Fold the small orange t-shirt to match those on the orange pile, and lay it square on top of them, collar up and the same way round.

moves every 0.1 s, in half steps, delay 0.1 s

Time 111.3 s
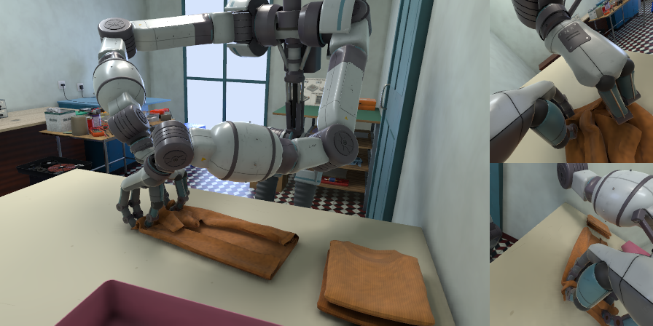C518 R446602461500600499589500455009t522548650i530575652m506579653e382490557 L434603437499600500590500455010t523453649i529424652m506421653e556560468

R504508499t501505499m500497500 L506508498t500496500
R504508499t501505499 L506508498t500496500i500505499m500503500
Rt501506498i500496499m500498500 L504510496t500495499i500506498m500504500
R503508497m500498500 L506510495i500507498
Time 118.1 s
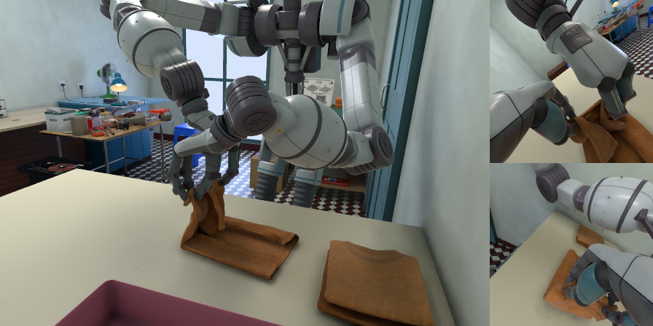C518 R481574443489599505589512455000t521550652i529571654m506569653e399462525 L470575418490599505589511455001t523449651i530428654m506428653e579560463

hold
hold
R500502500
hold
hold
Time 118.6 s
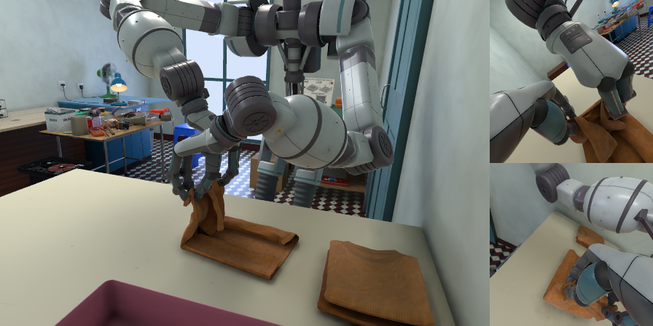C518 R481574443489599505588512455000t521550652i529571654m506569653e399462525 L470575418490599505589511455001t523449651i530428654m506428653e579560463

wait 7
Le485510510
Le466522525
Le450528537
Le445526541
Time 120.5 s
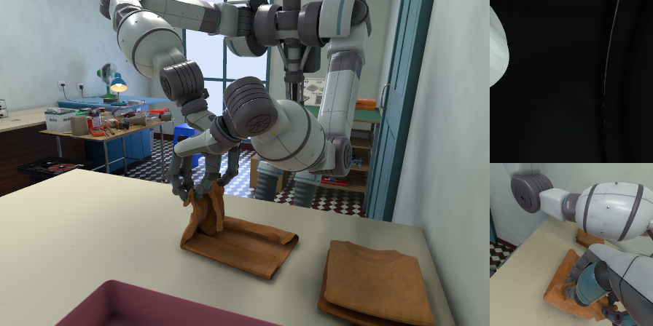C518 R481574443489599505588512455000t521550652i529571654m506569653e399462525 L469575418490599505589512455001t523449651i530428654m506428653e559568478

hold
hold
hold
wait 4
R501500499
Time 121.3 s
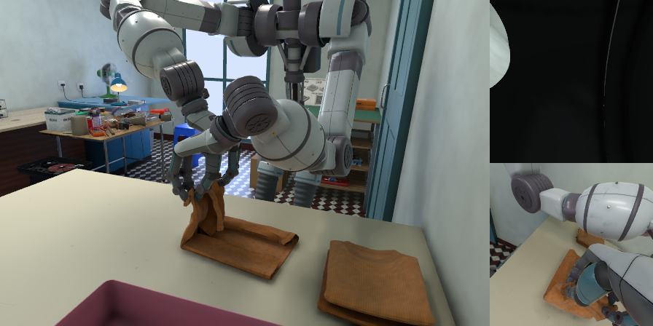C518 R481574443489599505588512455000t521550652i529571654m506569653e399462525 L470575418490599505589511455001t523449651i530428654m506428653e559568478

R510500496 L510502496499500499500
R519502491 L519502491e526498487
R528504486 L528504486499498496500e547494477
R534506484499500499500 L532504485499496496500e557490471
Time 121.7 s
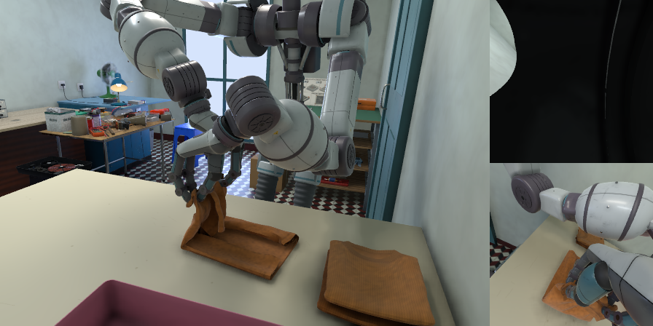C518 R483574442489599505589512455000t521550652i529571654m506569653e400462523 L472575417491599505589510455001t523449651i530428654m506428653e561568477

R536508484 L534506484499496496500e560488471
R535510485500500497500 L536508484499496496500e549492480
R536510484 L536510484499496496500
R535510482497500497500 L536510484497498497500
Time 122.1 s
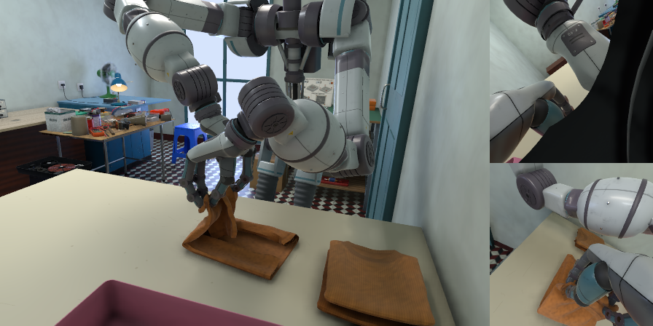C518 R490576438491599506589511455000t521550652i529571654m506569653e405464518 L479576413495600503590506458001t523449651i530428654m506428653e572566471

R538512482 L535512482496498496500
R536514484497500497500e523512477 L537514481498496494500
R536516484e524512476 L534516484499496493500
R531514483497500497500e520514480 L532516485498496494500
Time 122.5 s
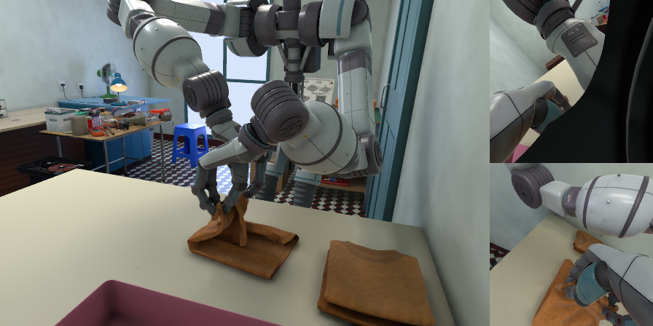C518 R498578435492600504589509455000t521550652i529571654m506569653e409467513 L486579410498600501591503460001t523450651i530428654m506428653e578566471

R520510490e513510488 L519510491
Re504504496 L507502496497498497500
hold
hold
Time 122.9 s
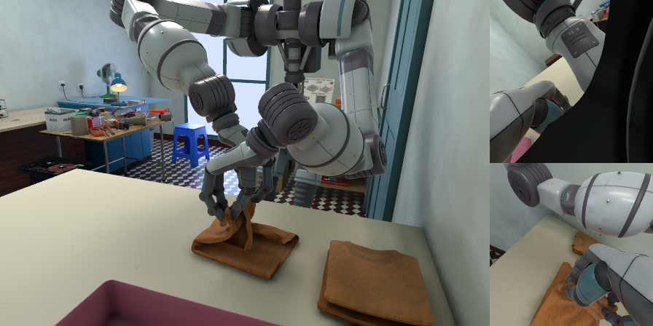C518 R502580433493600503589507455000t521550652i529571654m506569653e412468511 L490580408500600499592499461001t523450651i530428654m506428653e580566470

hold
hold
R500500500
R499500501 L499500501
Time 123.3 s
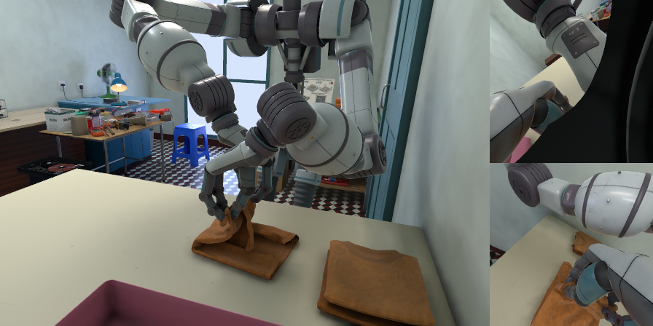C518 R501580433493600503589507455000t521550652i529571654m506569653e412468511 L490581408501600499592499461001t523450651i530428654m506428653e580566470

hold
hold
hold
L500500500
R506502498 L503502497
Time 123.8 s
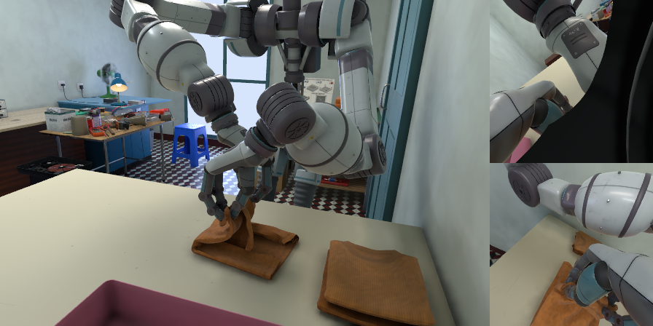C518 R501580433494600503589507455000t521550652i529571654m506569653e412469511 L490580408501600499592499461001t523450651i530428654m506428653e580566470

R513508491 L509508495
R522516486500498497500 L515516492500498500500
R528520483499498496500e519524483 L518522490500498497500
R529522482 L519526488500498497500
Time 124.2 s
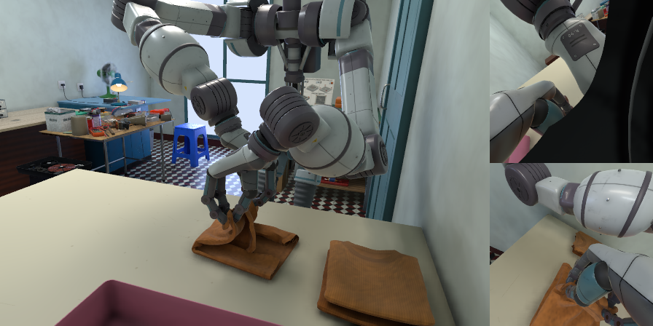C518 R504582431495600503589506456000t521550652i529571654m506569653e413471509 L492583407501600500592499462001t523450651i530428654m506428653e581566471

R528522480497500497500 L518526490497498497500
R526528485 L517530493497498497500
R522528486497500497500 L513530494499498496500
R518526487496500496500 L510526494499498496500
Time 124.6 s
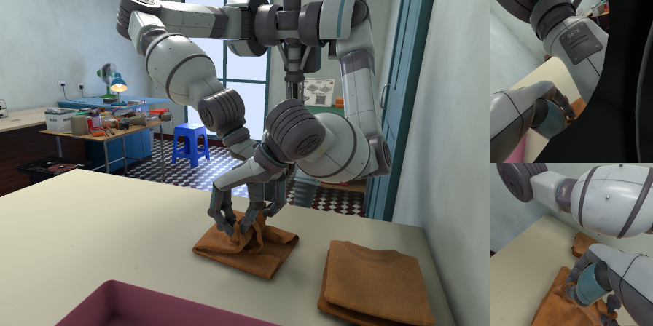C518 R510587428497600503590504456000t521550652i529571654m506569653e418476506 L495588405503600499593497463001t523450651i530428654m506428653e584567472

R516528491 L509528495
R513528494499500496500 L507526496499498499500
R510520494m500498500 L504520496499498499500
R504514496499500499500 L503514500
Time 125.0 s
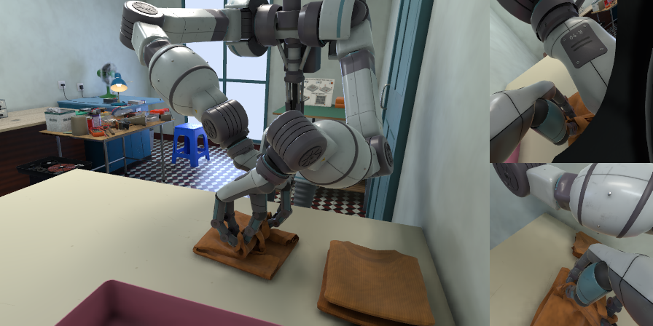C518 R513592425500600501590501456000t521550652i529571654m506569653e420483505 L497594404505600498593495464001t523450651i530428654m506428653e586567472

L501508501499500499500
R500502500t502512496m500498499
L500500500
Ri500490497
hold
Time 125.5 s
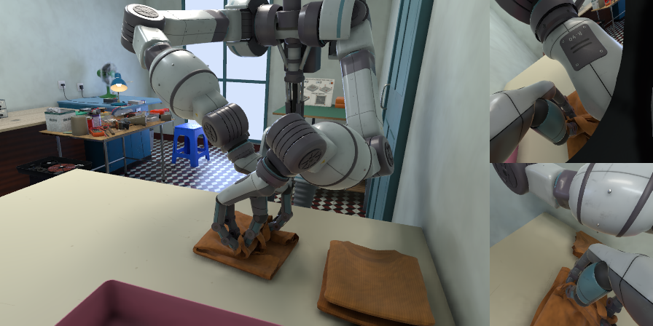C518 R514594425500600501590501456000t521550652i529571654m506568653e420485505 L497595404506600498593493465001t523450651i530428654m506428653e586568473

hold
R501500501 L500502500
Re501494499
hold
R500500500
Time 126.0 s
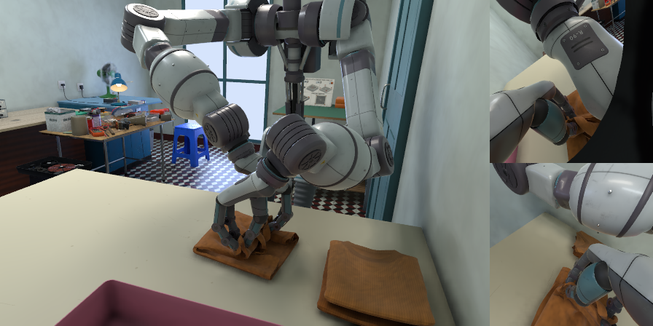C518 R514594425500600501590501456000t521550652i530570654m506568653e420485505 L498595404506600498593493465001t523450651i530428654m506428653e586568473

hold
hold
hold
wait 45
R502504496 L499504501
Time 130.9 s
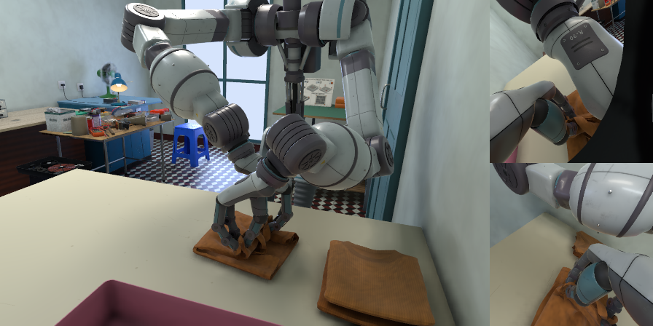C518 R514594425500600501590501456000t521550652i530570654m506568653e421484504 L498595404506600498593494465001t523450651i530428654m506428653e586568473

R505508493 L497508503
R507510493 L497510503
R507510493 L499510501t500492498
R506506495t501506498i500495498m500501500 Lt500497499i499504499m500501500
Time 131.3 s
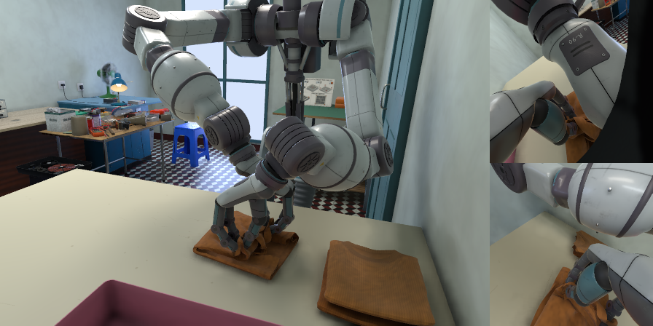C518 R515595424500600501590501456000t521550652i530570654m506568653e422486504 L497596405506600498593493464001t523450651i530428654m506428653e586568473

R504504496t500499500i500498499m500502501 Lt499504501i499500500m500498500
R504498499t500491501i500505500m500507501 L501498499t499513502i500493501m500493501
R504496499t500493501i500502500m500504501 L503496497t499509502i500496501m500497501
R504496499t500491501i500506501m500505501 L506496498t500511502i500492501m500495501
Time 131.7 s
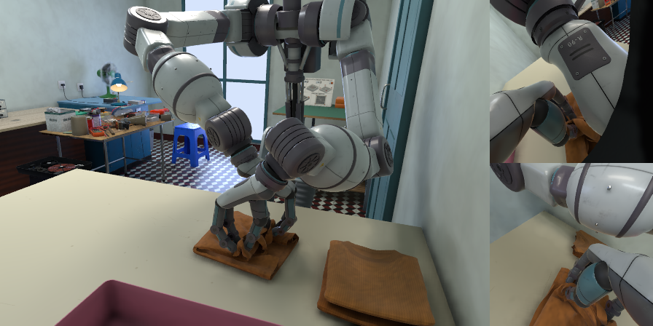C518 R516596424500600501590501456007t521545652i530573654m506573654e423487503 L497597405506600498593493464012t521457652i530425654m506424654e586568473

R504496496t500494501i500502501m500502501 L506496498t500504501m500499500
R506496498t501492500i500505500m500505500 L506496498t500505500i500492500m500495500
R504492499500502500500t500499500i500501500m500501500 L503492497t501500500i500497501m500499500
R500480500500506500500t500498500i500504500m500504500 L501480499500498500500t500503500i500495500m500497500e493500498
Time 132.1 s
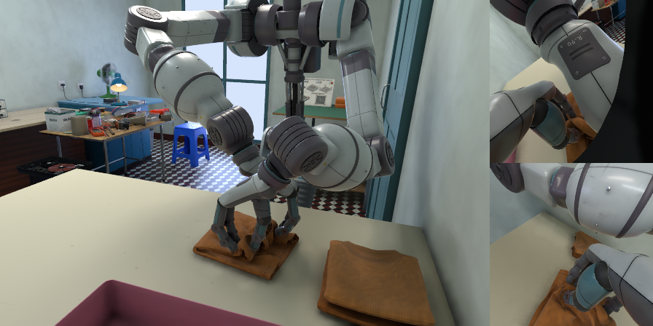C518 R517595423500600501590501456020t521537653i530577655m506577654e423486503 L498596404506600498593494465025t521464653i530418655m506420654e587568473

R499468501499510499500t500496500i500506500m500506500 L500468500t500506500i500494500m500495500
R496462504499512499500t500492500i500509500m500510500e484470509 L497464503501498501500t500509500i500493500m500491500
R494464508500514500500t500489500i500511500m500511500e478484514 L497464503501496501500t500511500i500492500m500489500
R493468507500514500500t500489500i500511500m500511500e476492516 L497468503t500511500i500492500m500489500
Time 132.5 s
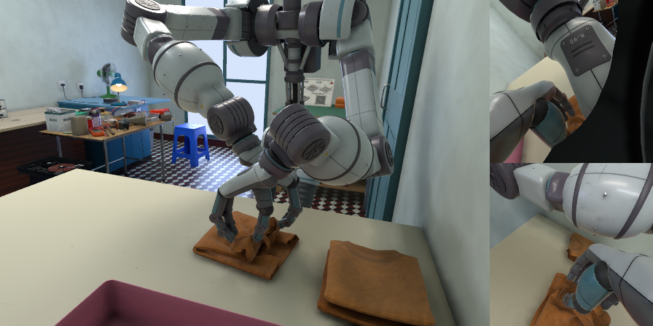C518 R516588424500600500586500449033t521532653i530585655m506585654e422480503 L498590404505600498594494466038t521471653i530411655m505413654e586567472

R491470505500514500500t500490500i500510500m500510500e478492517 L496470501500498500500
R490476506500514500500m500506500e479492516 L494474500500498500500
R488482508500516500500e482486513 L494480502501496501500
R488488511500522500500e485476510 L493486504501494501500
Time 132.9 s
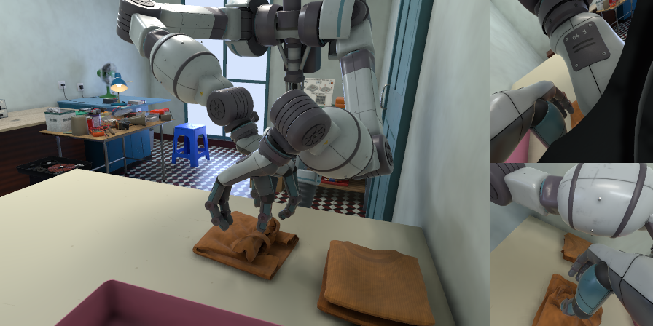C518 R514583425500600500581500441055t521521653i530596655m506596655e417478506 L497584404505600498595495468055t521480653i530404655m505404655e585567471

R485486510500526500500 L491484505501494501500
R484486512500530500500 L488484505501494501500
R481492517500532500500 L488490508501494501500
R478492517500532500500 L484490509500492503500
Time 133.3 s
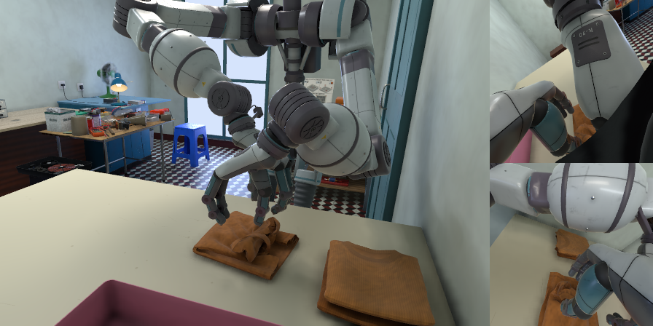C518 R511580428500600500568500427055t521520653i530596655m506596655e414474509 L495581406504600500596496472056t521480653i530404655m505404655e584567471

R475492517500530500500 L481488509499492501500
R472492520500530500500e470524532 L480490510500494503500
R469492519499530501500e468522534 L478490511501494501500
R468492521499532501500e471524534 L475492514501494501500
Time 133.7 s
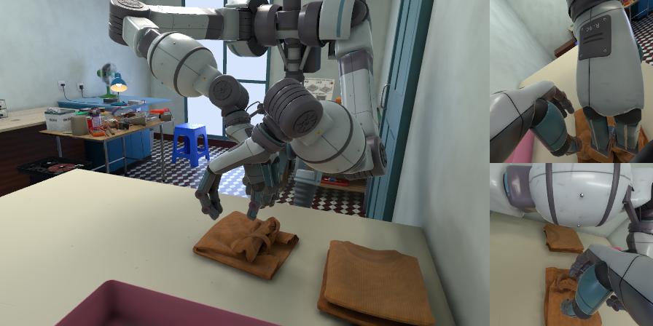C518 R506578431501600500551500414055t521520653i530596655m506596655e407479515 L492579407502600500597498477056t521480653i530404655m505404655e582568473

R465496523500532500500 L474494515501492501500
R463494525500530500500 L471492515500492503500
R462498526500530500500 L471494518500494503500
R460498527500530500500 L469498519500494503500
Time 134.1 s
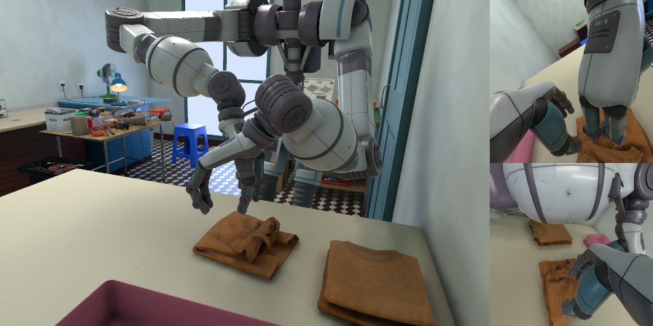C518 R499577436501600500530500405055t521520653i530596655m506596655e401484523 L486577411501600500598499482056t521480653i530404655m505404655e579569474

R462500526500528500500e478514530 L471498515500494503500
R475500517500518503500 L481500509
R490500506500508503500 L493500504500498500500
hold
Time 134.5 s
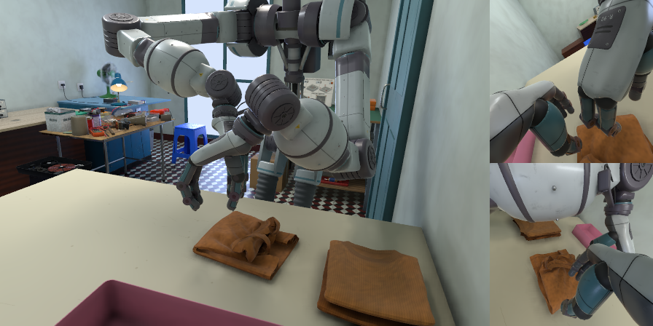C518 R492577441501600499514499401055t521520653i530596655m506596655e397487529 L481577413500600500599500485056t521480653i530404655m505404655e576570476

hold
hold
hold
hold
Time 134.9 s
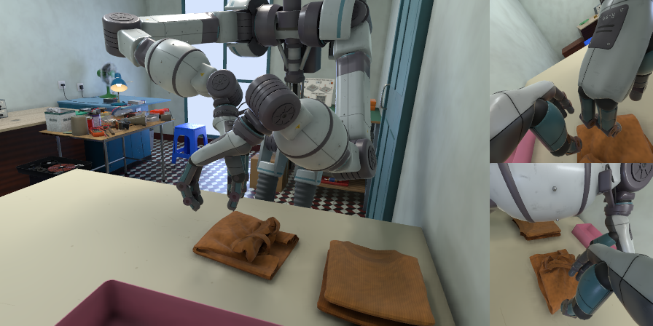C518 R492577440500600500514500401055t521520653i530596655m506596655e397487529 L481577413500600500599500485056t521480653i530404655m505404655e576570476

hold
R500502500
hold
hold
hold
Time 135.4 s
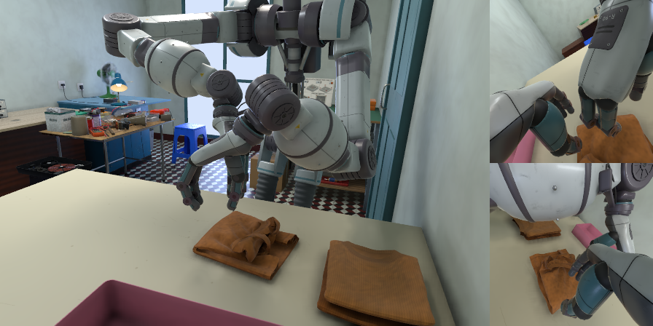C518 R492577440500600500514500401055t521520653i530596655m506596655e397488529 L481577413500600500599500485056t521480653i530404655m505404655e576570476

R500506500500494500500t500504500i500496500m500496500 L500508500500502500500t500496500i500504500m500504500
R501514499501488499500t501505500i500498500m500499500 L500516500i500502500m500501500
R501522499501484499500t501510499i500495499m500498499 L500524497500504500500t501490499i500505499m500503499
R501526499500480500500t500501500i500498500m500498500 L500528497500504500500t500498500i500502500m500502500
R500530497500478500500t500503500i500497500 L500532497500504500500t500496500i500504500
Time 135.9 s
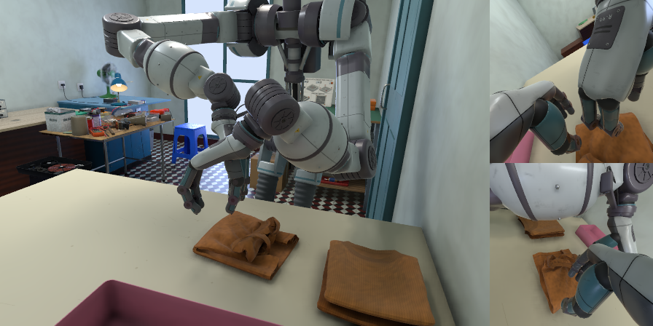C518 R493580440500600500521500402048t522525653i530593655m506594654e397488529 L481580413500600500599500484048t521476653i530407655m505406654e576571477

R503532497500476500500t500497500i500500501 L500534500500506500500t500503500i500499500
R503532497500474500500t500498500 L499532499500506500500i500499500
R501534499500474500500i500501500e508486488 L499534499500506500500e497504508
R500532497501474499500 L499536499500504500500
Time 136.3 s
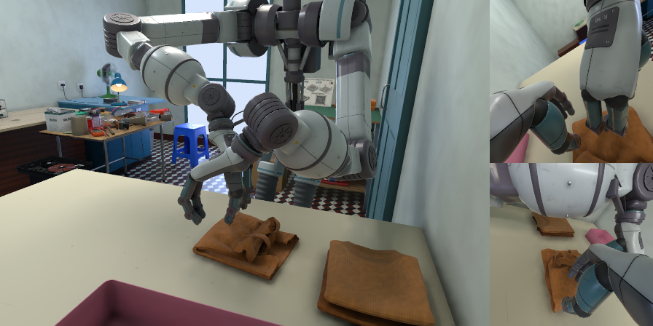C518 R493586440500600500537500407046t522525653i530592655m506592655e398488528 L481586413500600500598500480046t521475653i530409654m506408654e577571478

R502532496501474499500 L499534499499504501500
R503530497500476500500 L500532497500504500500
R501528499500480500500 L500528497500506500500
R501522499500482500500 L499524499
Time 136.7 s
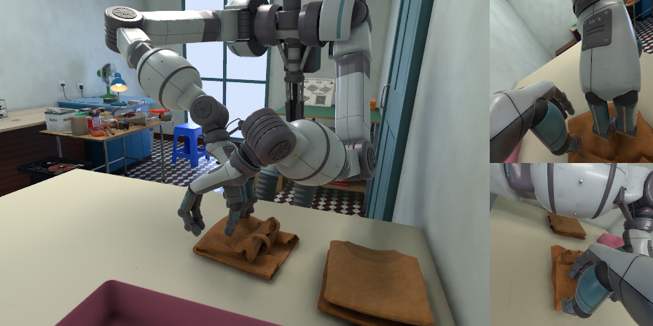C518 R493593439500600500553500416047t522525653i530592655m506592655e400484524 L481593413500600500597500477047t521476653i530408655m506408654e577572479

R501520499501484499500 L500520500
L500512500500502500500
R501504499 L501504499
R500500500500500500500
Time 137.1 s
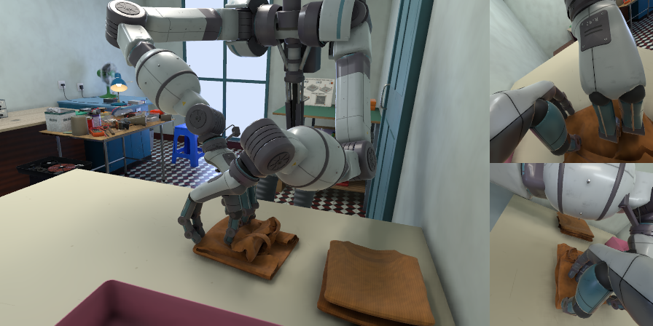C518 R494597439500600501562500422047t522525653i530592655m506592655e403481520 L481597412500600500597500475047t521476653i530408655m506408654e577572479

hold
hold
hold
hold
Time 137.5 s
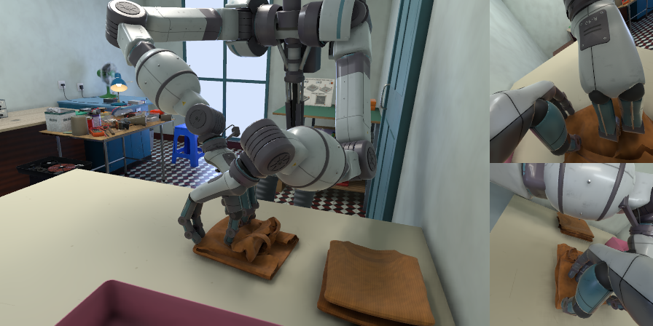C518 R494597439500600500562500422047t522525653i530592655m506592655e403481520 L481597412500600500597500474047t521476653i530408655m506408654e577572479

R500502500
R500504500 L500502500
R500506500 L500506500
R500508500 L500510500
R500508500 L500508500
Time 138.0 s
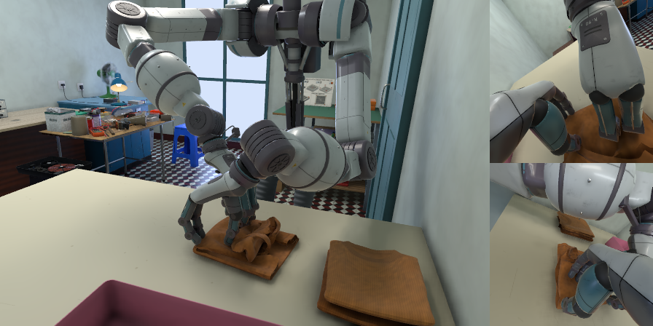C518 R494598439500600501562500422047t522525653i530592655m506592655e403481520 L481598412500600500597500474047t521476653i530408655m506408654e577572479

R500508500 L500508500
R500506500 L499508501
R500506500 L499508501
R500506500 L500508500
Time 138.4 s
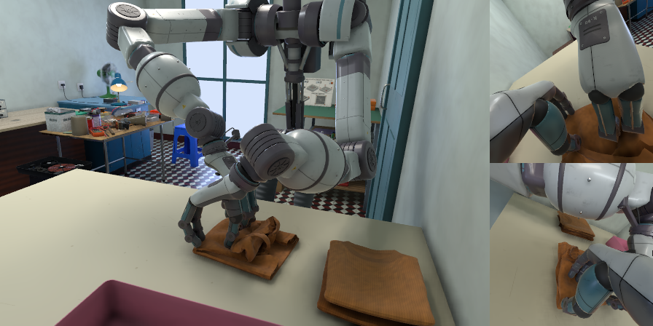C518 R494599439500600500562500422047t522525653i530592655m506592655e403483520 L481600412500600500597500474047t521476653i530408655m506408654e578573480

R500506500i499499500 L500508500
R500506500 L500508500
R500504500 L500506500
R500504500 L501506499
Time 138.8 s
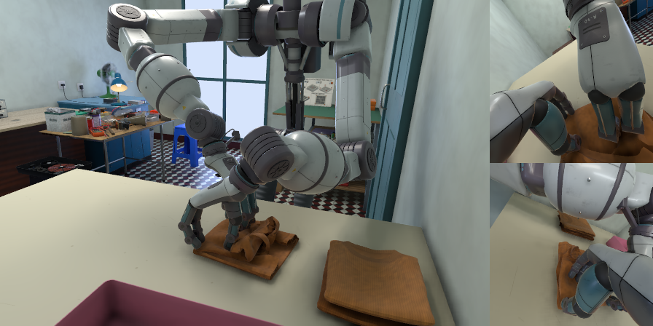C518 R494600439500600500562500422047t521525653i529592655m506592654e403483520 L481601412500600500597500474047t521476653i530408655m506408654e578573480

R500506500 L501506499
hold
R499506501i501500500 L499506499
Lm501500500
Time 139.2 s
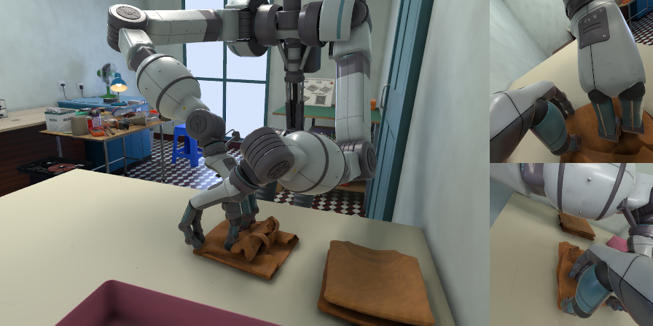C518 R494600439500600500562500422046t521525653i529592655m506591654e403484520 L481601412500600500597500474047t521476653i530408655m506408654e578573480

L500506500t500500501
R500506500 L501506499
Li500501500
hold
Lm499499501
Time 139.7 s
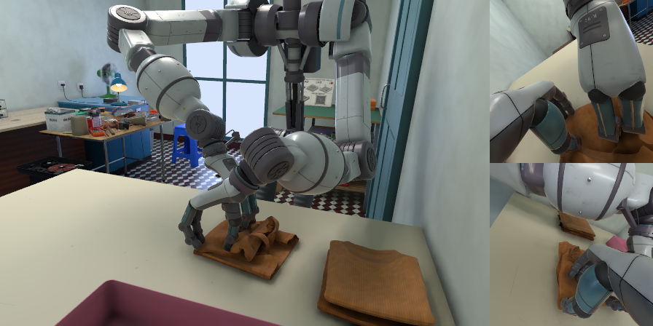C518 R494600439501600500562499422046t521525653i530592655m506591654e403484521 L481602412500600500597500474047t521476654i530409655m506408655e578573480

Rt500499501i500499500
hold
Lt500500499
hold
Rt500502500i500498500m500499501 Lt500498500i500502500m500502500
R499506499t500505499m500499500 L501506499t500495500
Rt500510498i500495499m500498499 L503508497t501490499i500506499m500503499
R501508499t501515497i500491499m500496499 Lt501483497i500510498m500505498
